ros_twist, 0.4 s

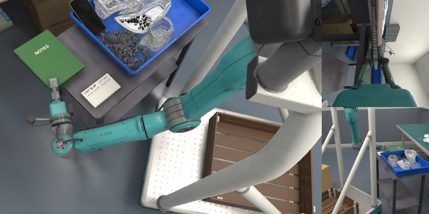R 841 -21 691, 43 -90 -1, 1 -1 100, 13. Camera 582 415 1726, -11 -39 -91, -97 -16 19

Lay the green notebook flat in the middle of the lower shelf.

twist: {linear: {x: -0.040, y: 0.190, z: 0.042}, angular: {x: 0.10, y: -0.06, z: 0.15}}
gripper: {position: 0.000}
